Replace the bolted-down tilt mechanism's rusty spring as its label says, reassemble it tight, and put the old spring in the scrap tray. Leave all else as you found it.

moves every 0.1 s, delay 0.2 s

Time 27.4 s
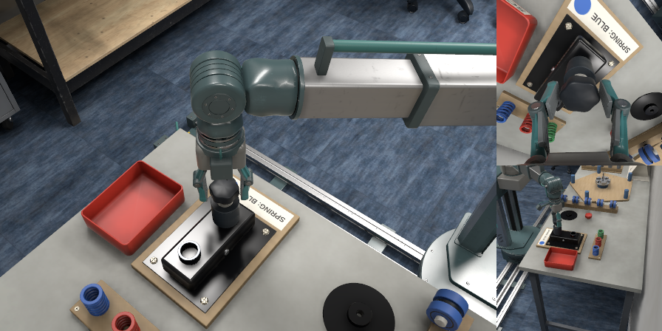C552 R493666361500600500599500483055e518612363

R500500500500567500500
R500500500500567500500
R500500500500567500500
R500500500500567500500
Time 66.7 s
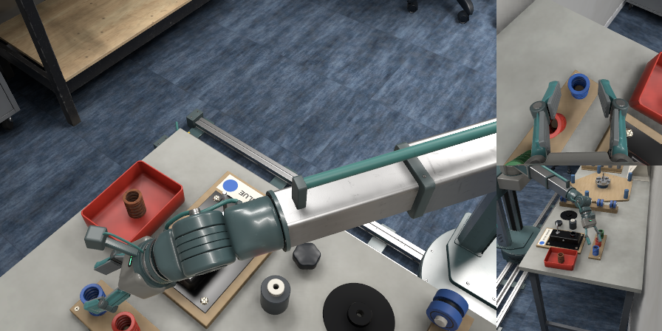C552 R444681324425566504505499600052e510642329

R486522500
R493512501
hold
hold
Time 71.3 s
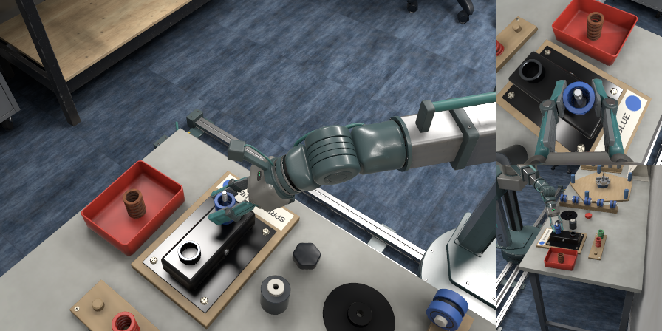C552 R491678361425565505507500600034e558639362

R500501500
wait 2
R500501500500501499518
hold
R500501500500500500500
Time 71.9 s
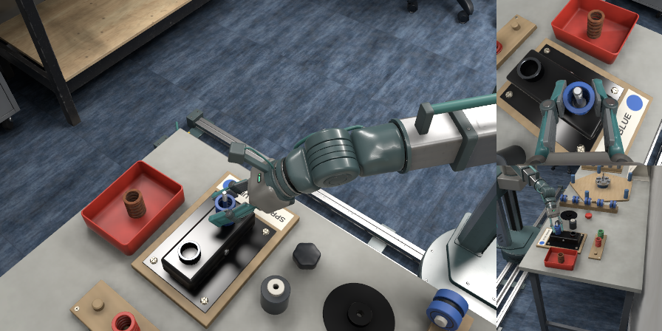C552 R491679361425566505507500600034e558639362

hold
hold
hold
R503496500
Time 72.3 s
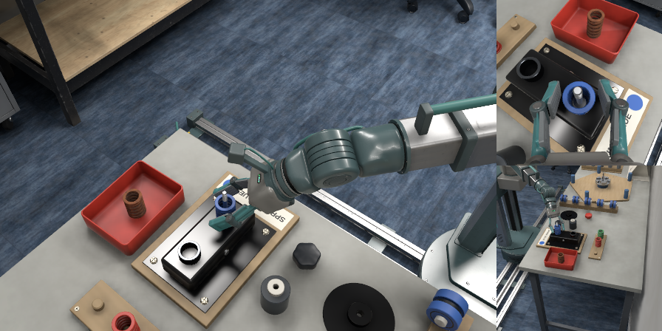C552 R491679361425566505507500600052e558639362

R508488500
R518478496500499500520
R529468490500498500500
R538473479500496500500
R540490465500494500500
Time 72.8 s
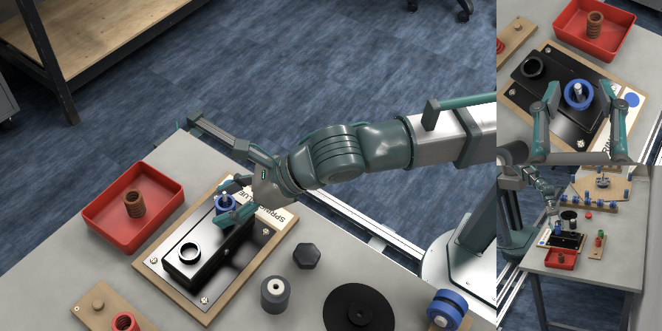C552 R493675360425566505507500600052e561636362

R539509454500492500500
R536520449500491500500
R534524450500491500500
R531523453500491500500
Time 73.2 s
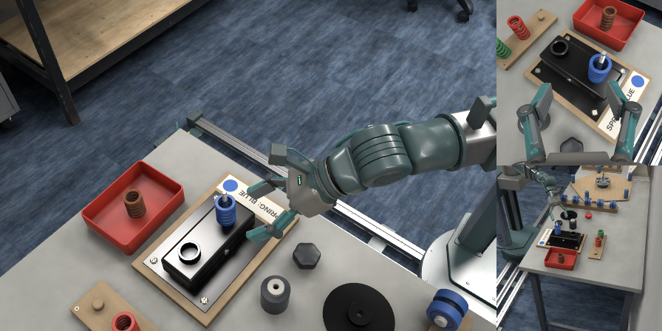C552 R509671347424565499499500600072e577634352

R526519462500492500500
R518513473500494500500
R511508485
R505504493
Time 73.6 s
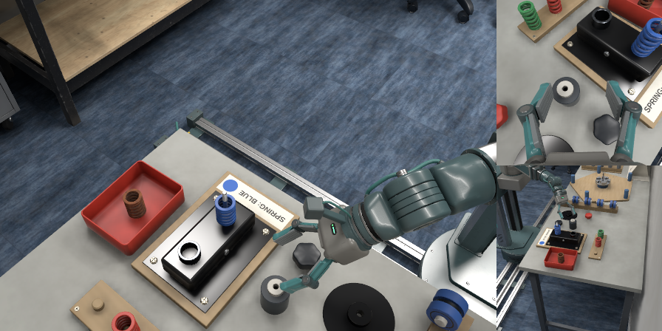C552 R519679331425565492489500599072e586639344

hold
hold
hold
R497504499500500500496
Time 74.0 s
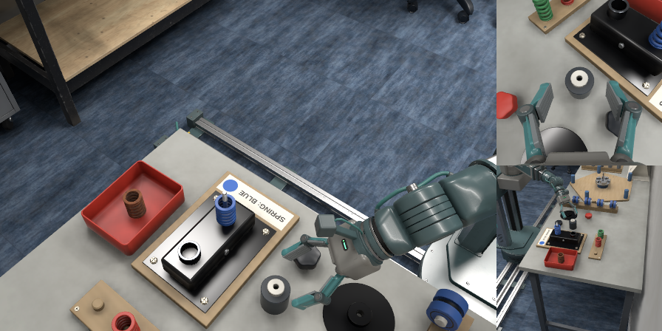C552 R521680328425565490487500599072e587640343

R493510499
R487519498
R483526498
R482529498
R483527498
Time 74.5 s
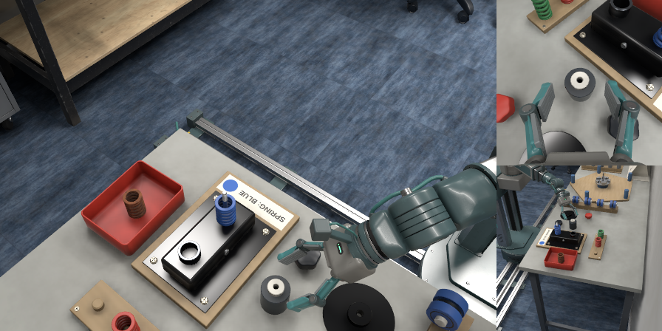C552 R518685328425565490487500599068e583645343

R487520498
R492514499
R496507499
hold
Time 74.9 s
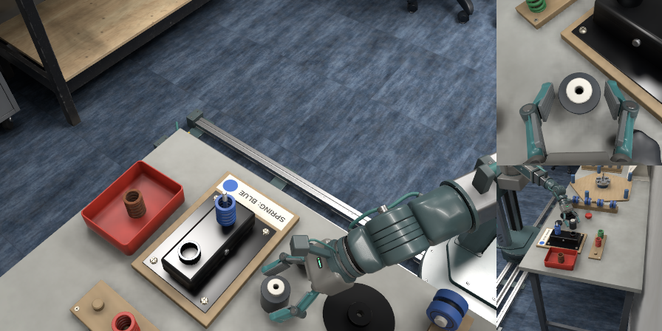C552 R512694327425565490487500599068e578652342

hold
hold
R500500500500499499467
hold
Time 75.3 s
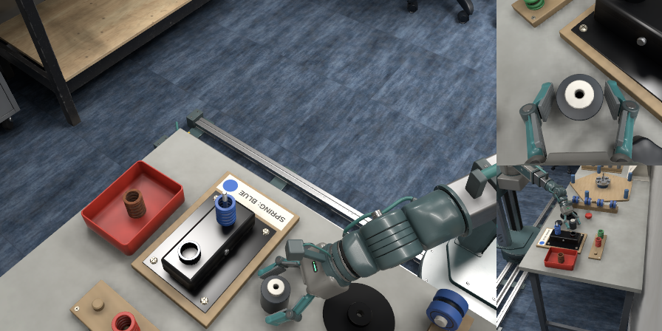C552 R512695327425565490487500599068e577652341

hold
hold
hold
hold
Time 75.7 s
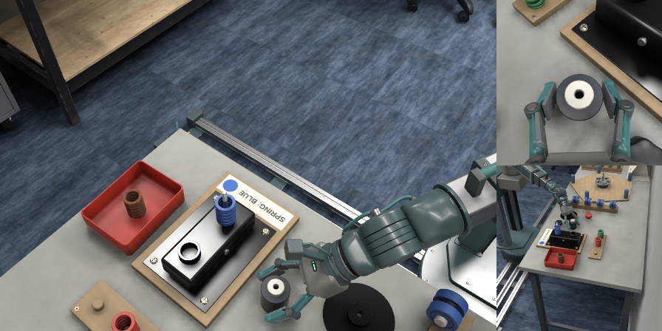C552 R512695327426566490486500599049e577652342

hold
hold
R500498500
R500490500
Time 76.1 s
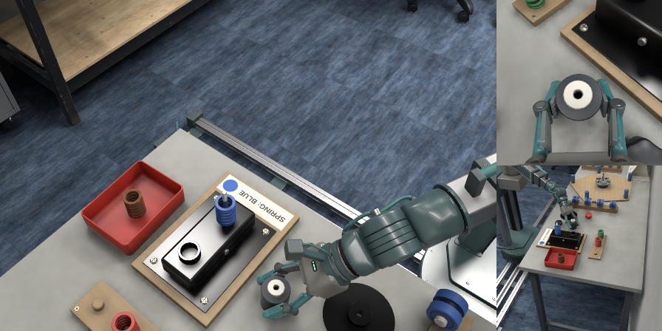C552 R512695327426566490486500599046e577652342

R500479500
R499462502
R497448505500501501500
R490442515500503501500
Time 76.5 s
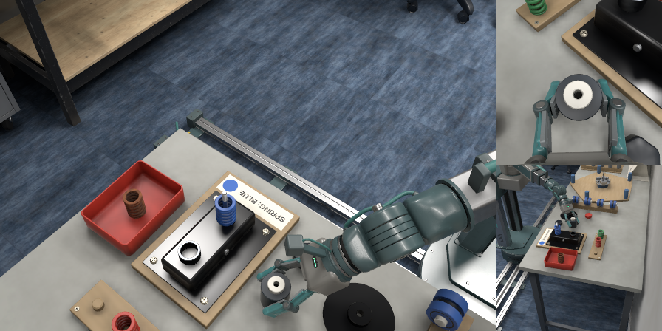C552 R512688327426566490486500599046e577646342

R483445526500505501500
R476453537499507500500
R471459544500508500500
R469464548500509500500
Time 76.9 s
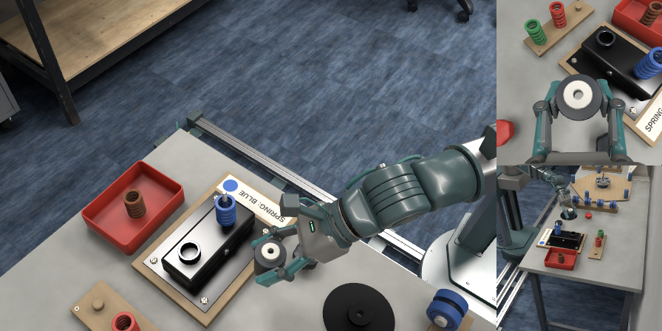C552 R508670333425566492490500599046e575634345

R468467549500509501500
R470474547500509501500
R473482542500508501500
R481495530
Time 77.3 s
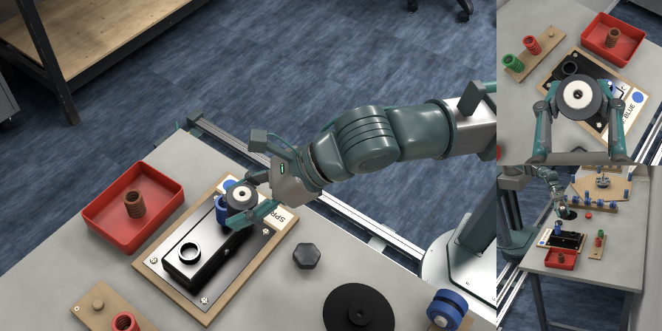C552 R496656353425566501502501600046e563621357

R489504517501503500500
R496507507
hold
hold
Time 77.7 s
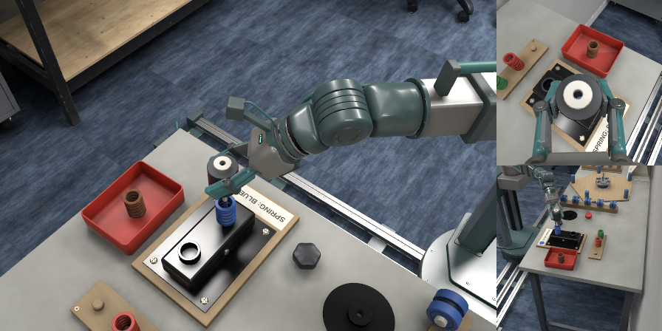C552 R491656361425566505506500600046e558620362

hold
hold
R500508500
R500518500
R501530500
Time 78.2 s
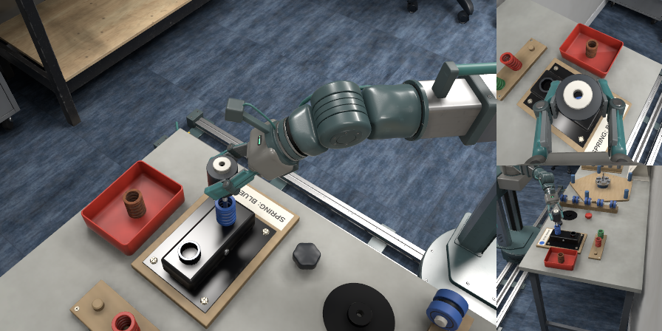C552 R491657361425566505507500600046e558621362

R501536500
R501533500
R500526500
R500519500
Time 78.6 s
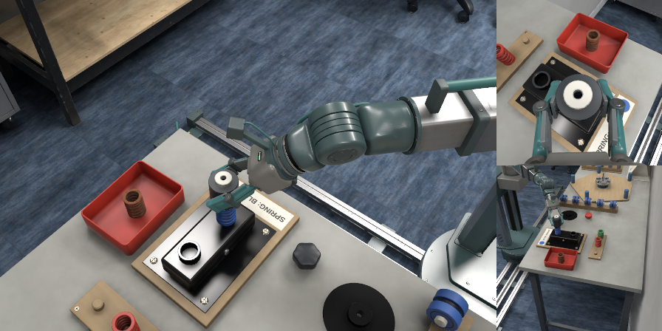C552 R491667361425565505507500600046e558628362

R500516500
R500515500
R500515500
R500515500
